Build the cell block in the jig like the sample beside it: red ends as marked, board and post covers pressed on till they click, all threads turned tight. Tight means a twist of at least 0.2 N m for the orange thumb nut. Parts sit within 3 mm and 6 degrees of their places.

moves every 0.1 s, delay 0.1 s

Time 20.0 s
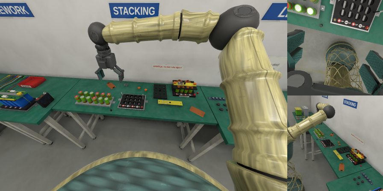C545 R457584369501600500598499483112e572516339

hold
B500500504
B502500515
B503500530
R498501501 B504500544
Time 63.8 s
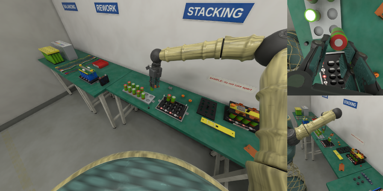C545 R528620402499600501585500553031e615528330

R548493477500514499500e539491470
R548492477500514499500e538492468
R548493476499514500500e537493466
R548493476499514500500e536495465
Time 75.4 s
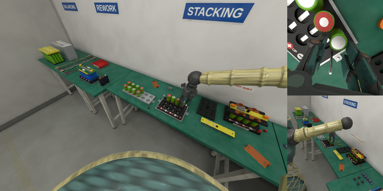C545 R583643372500600500600500506039e660535293

R487465504e494486500
R471474509e483486515
R457488514e472488529
R449498517e465491537
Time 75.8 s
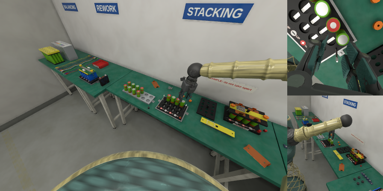C545 R577630374500600500600500506039e656530295

R447501517e464494537
R448501517e463496536
R448501517e462498534
R448502517e461499532
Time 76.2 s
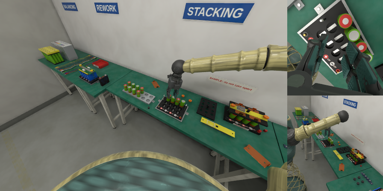C545 R555629382501600500600499506039e640527311

R448502517e459500531
R448501517e459501529
R448501516e459503527
R448501516e458504525
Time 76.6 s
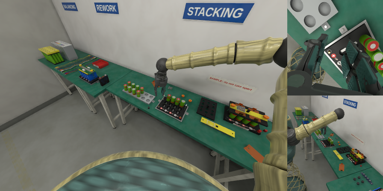C545 R535630389501600500600499506039e622526326

R448501517e457504523
R448501517e457507522
R450502516500499501500e458508520
R456503514e462508516
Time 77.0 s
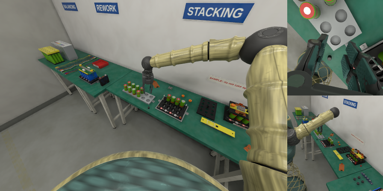C545 R509630398501600500600499506039e602529337

R463505512e469508512
R477508507
R491510503
R499507501
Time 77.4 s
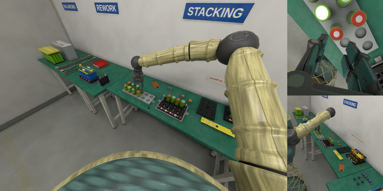C545 R493633403501600499600499506039e588532343

hold
hold
R500500500
hold
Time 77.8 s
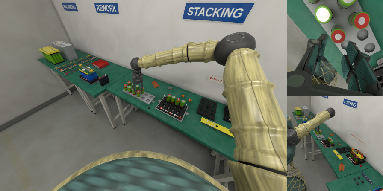C545 R493634403500600500600500506039e587533343

hold
R501500500
hold
hold
hold
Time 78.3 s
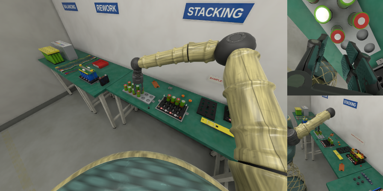C545 R493635403500600500600500506039e587533343

R500505500
R499510500
R499515500
R499517501501501501500e500511504
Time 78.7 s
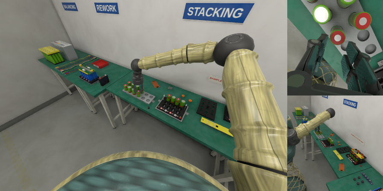C545 R493638403500600500600500506039e587534344

R500514500
R501510500500500500500
hold
hold
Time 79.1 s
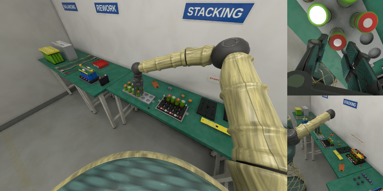C545 R493643403500600500600500506039e587538345

R500499500500500500483
R500500499
hold
hold
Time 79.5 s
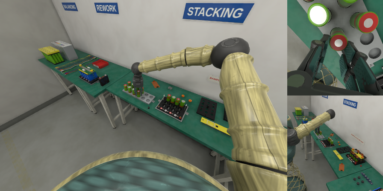C545 R493643403500600500600500506031e587538345

hold
hold
R501492500
R504483498
R516473494e519485490
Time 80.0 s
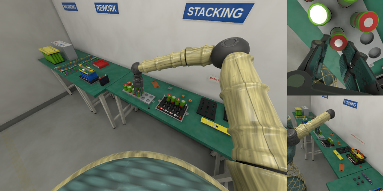C545 R493642403500600500600500506031e587537345

R529468489e531482485
R540470486e539481480
R546477484e543483477
R548481483e544485475
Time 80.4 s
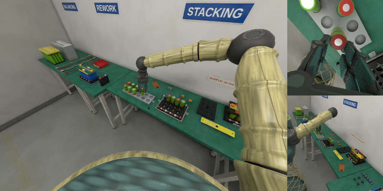C545 R504630399499600500600501506031e599529338

R549481483e543487474
R549481483e543489472
R549480483e542490470
R549481482e541492468
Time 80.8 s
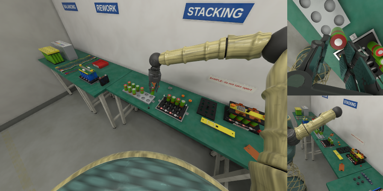C545 R523623392499600500600501506031e618523326

R548482483e540494467
R545487484e535497470
R538496487e529501476
R525517492e518509489
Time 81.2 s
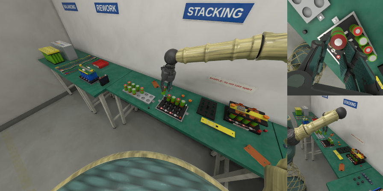C545 R546615384499600500600501506031e636521312

R512536496e507516503
R504544499500500499500e501518510
R501541500e498517511
R499528499e498513508
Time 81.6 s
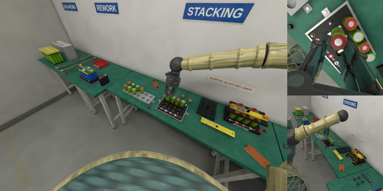C545 R553628381500600500600500506031e641527311

R499516499
R500507500
R500502500
hold
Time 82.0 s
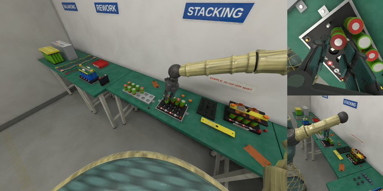C545 R553636381500600500600500506031e640530314

hold
hold
hold
R499499500
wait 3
R500503500499500500500
R500506500
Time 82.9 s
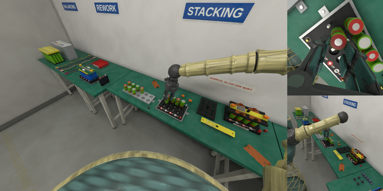C545 R553636381500600500600500506031e640530314

R500509500499500500500
R500509500
R499508500
R499506500
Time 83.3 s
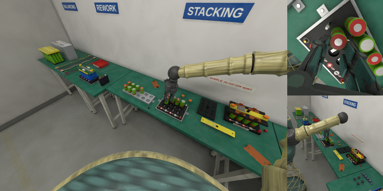C545 R553640381500600498600500506031e639532315

hold
hold
hold
R500500500500500500510
R500500500500500500508
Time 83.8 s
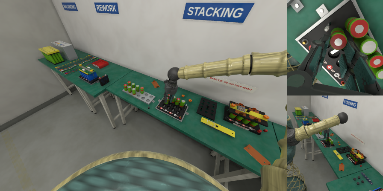C545 R553642381500600498600500506031e639532316

hold
hold
R499496500
R499489500e502497497
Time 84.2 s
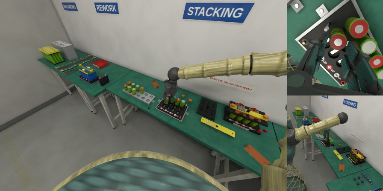C545 R553642381500600498600500506039e639533316

R498478500e501493496
R494467501e499486494
R484468506e489485502
R469480512e476491515
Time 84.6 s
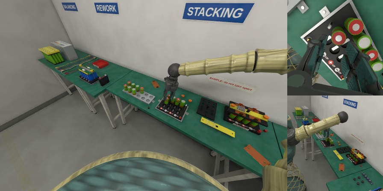C545 R552633382500600499600500506039e639529314

R458492517e466496525
R453500518e462500528
R452502519e460502528
R452503518501500500500e460504526
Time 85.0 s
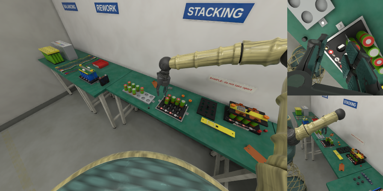C545 R536628388500600498600500506039e626527323

R452503519e459504524
R452503519e458505523
R452502519e457507522
R452502519e458509520
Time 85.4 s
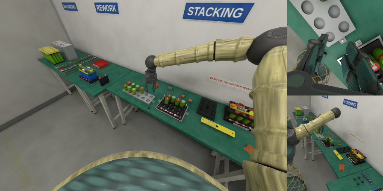C545 R515629397500600498600500506039e607528334

R452503518e458510518
R453503518e457509516
R457503517502500501500e460509513
R463505514e465510511
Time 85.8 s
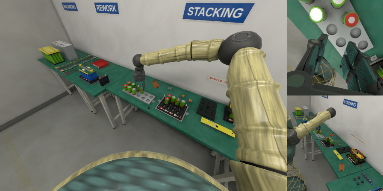C545 R494630406500600498600500506039e588533343

R474508510e475510508
R488510506e487508505
R497509502e496506503
hold
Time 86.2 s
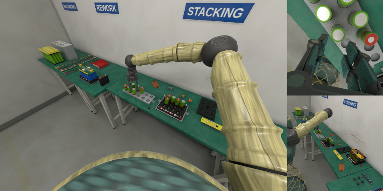C545 R483633410500600500600500506039e576537347

hold
hold
hold
R500505500500499500500
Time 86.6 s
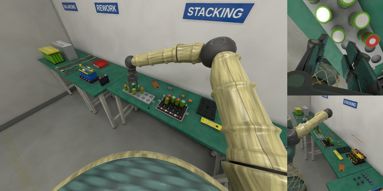C545 R482634411500600500600500506039e576537347

R500510501
R500516501
R500518501
R500515500e498511504
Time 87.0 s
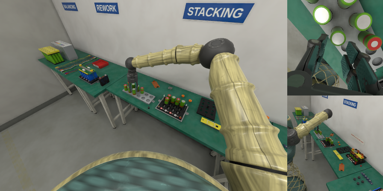C545 R482638411500600500600500507039e576539348

R500510499
R500505499
hold
hold
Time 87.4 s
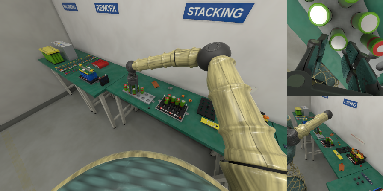C545 R482643411500600500600500507039e576542348

R500500500500500499483
hold
R499500500500500500500
hold
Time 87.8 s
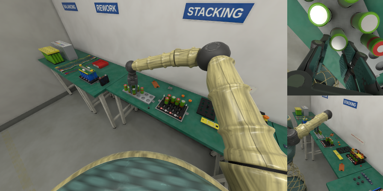C545 R482643411500600500600500507031e575542349

hold
hold
R501492499
R503482498
R514473494e517483492
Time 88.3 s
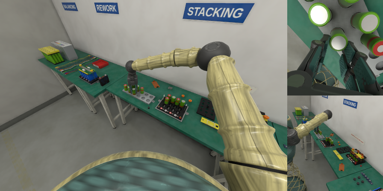C545 R482643411500600500600500507031e575541348

R526469488e530480488
R538474484e540479485
R545481481e544482483
R547485480e546484480
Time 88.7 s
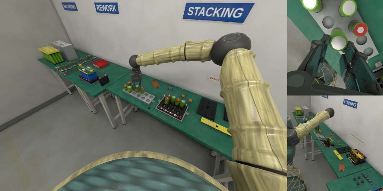C545 R493631406500600500600500507031e587533343

R548486479e546486478
R548486479e545487477
R549486479e544488475
R548486480e544490473
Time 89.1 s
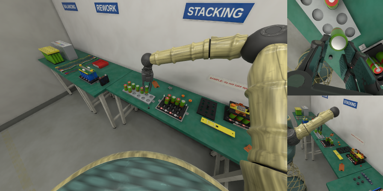C545 R513625397500600500600500507031e607526333

R548486480e543492471
R548486479e542492469
R548486479e541494467
R548486479e540496466
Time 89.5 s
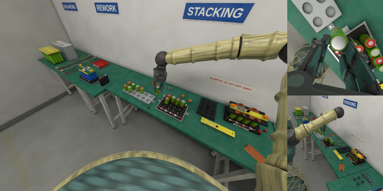C545 R534619387500600500600500507031e626522320

R547487480e538497465
R543493481e534500468
R537502484e529505474
R525521490e518512488
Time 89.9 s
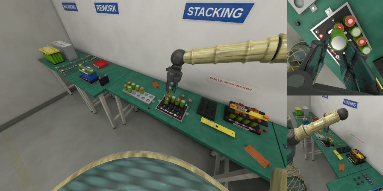C545 R552614380499600500600501507031e643521305

R512538495e508517502
R504543499e502518509
R500538500e499515510
R500527499e499512508
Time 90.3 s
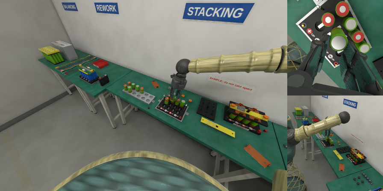C545 R561628375500600499600500507031e648528304

R500516499
R499507500
hold
hold
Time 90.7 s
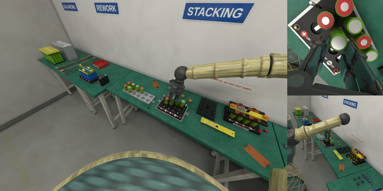C545 R561637375500600500600500507031e647532307

hold
R500504500
R500509500501501499500
R500511500
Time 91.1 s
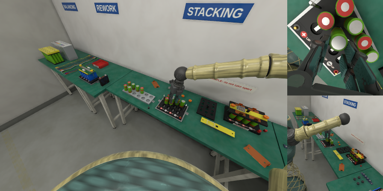C545 R561638375500600500600500506031e647532307

R499511500500500499500
R499510499
R500508500
R500504500e502506501
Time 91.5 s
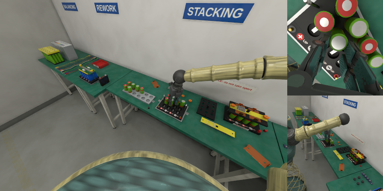C545 R561643375501600500600499506031e646533309

Re502504500
hold
hold
R499500500500500500510
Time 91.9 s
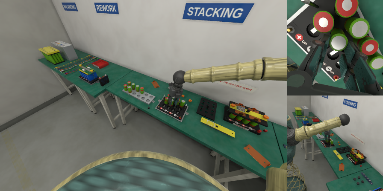C545 R561644375501600500600499506031e646534309

R500499500500500500508
hold
hold
R499499500
R499492500
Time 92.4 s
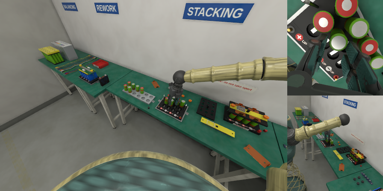C545 R561643375501600500600499506039e646534309

R499482500
R495470502e499488494
R488465506e493486499
R475474516e481488513
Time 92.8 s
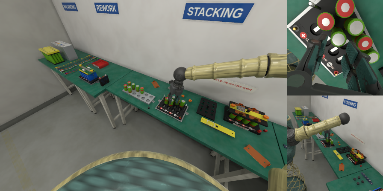C545 R560636376501600500600499506039e646530307

R462488524e468494527
R454499528e461500534
R453502529e459502534
R453501529500500501500e459504532
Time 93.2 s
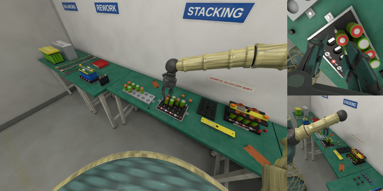C545 R546629385502600500600499506039e634527317

R453502529e459506530
R453503529501500501500e458507528
R453503529e457508526
R454502529e456510524
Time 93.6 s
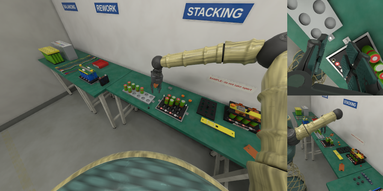C545 R526630398501600499600499506039e615530331

R455502529e456511522
R459504526e459511519
R466506521e466511515
R480509513
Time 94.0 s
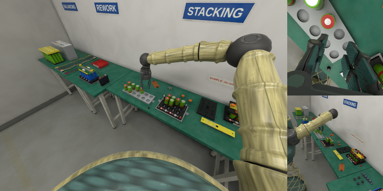C545 R507631411501600499600499506039e596534341

R492511506
R498508502
hold
hold
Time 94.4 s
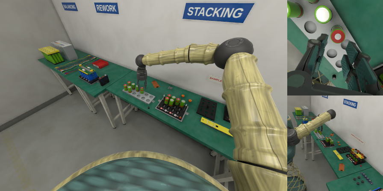C545 R501635415501600500600500506039e589538344

hold
hold
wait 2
R501500499
hold
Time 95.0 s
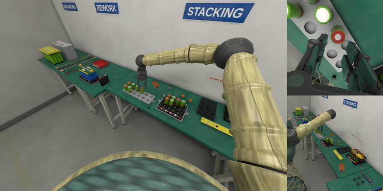C545 R501635415500600500600500506039e590538344

hold
hold
R499504501
R499509501500500501500
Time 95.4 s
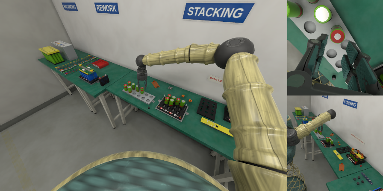C545 R501635414500600500600500506039e590537344

R500515501
R500518500e500512504
R499515500
R500510500
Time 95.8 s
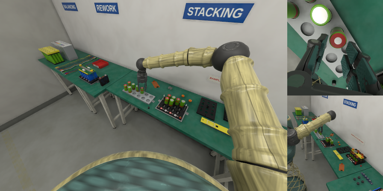C545 R501642415500600500600500506039e590541345

hold
hold
R499499500500500500483
R499500500
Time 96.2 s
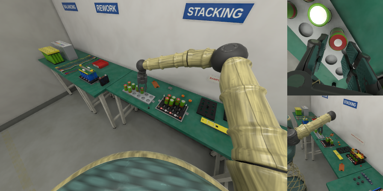C545 R501643415500600500600500506039e590543346

hold
hold
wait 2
R500492500
R500482499
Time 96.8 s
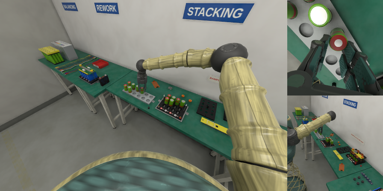C545 R501643415500600500600500506031e589543346

R501466499e505485494
R505456497e509480491
R516460490e520477486
R528471481e530479483
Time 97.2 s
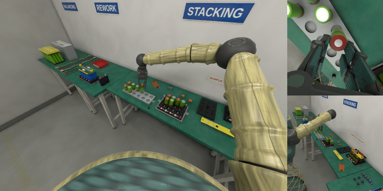C545 R502630414500600500600500506031e592536343

R538482475e540483479
R544490473e544487477
R545493472e544489475
R545494471e544491473
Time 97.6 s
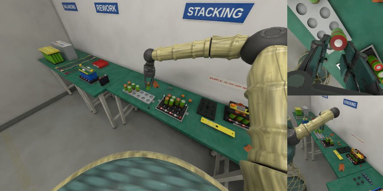C545 R517621404499600501600501506031e608528334

R546494470e543492471
R546494471e542494470
R545493471e541496468
R545493471499500499500e540497466
